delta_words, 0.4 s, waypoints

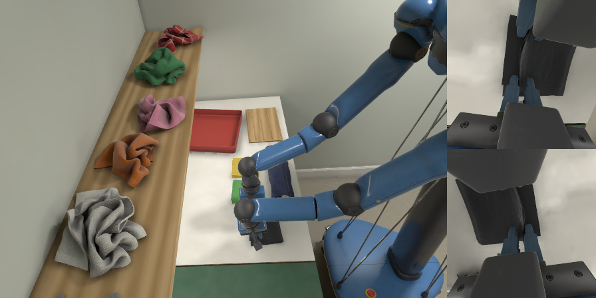R 39 1066 762, 8 97 -25, -100 9 1, 13. L 40 1067 673, 17 96 20, 99 -17 -2, 13. Base. Camera 1855, -5 68 73, 100 8 0

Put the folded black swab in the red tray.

R left 29 up 9 away 1 tipleft 10 close 1 L left 29 up 10 tipleft 10 B500500500
